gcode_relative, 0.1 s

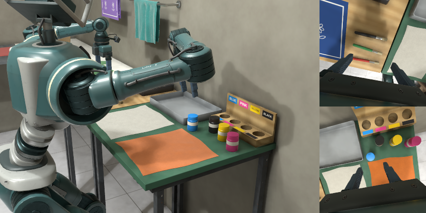R 502 -86 971, 24 0 -97, -2 -100 -1, 60. L 357 388 961, 0 0 -100, 0 -100 0, 110. Base. Camera -236 -1079 1387, 49 79 -36, 85 -52 0

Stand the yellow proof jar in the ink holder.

T1 G91 G1 X12.0 Y-17.9 Z-9.0 A0.1 B-1.8 C-0.1 S59.7
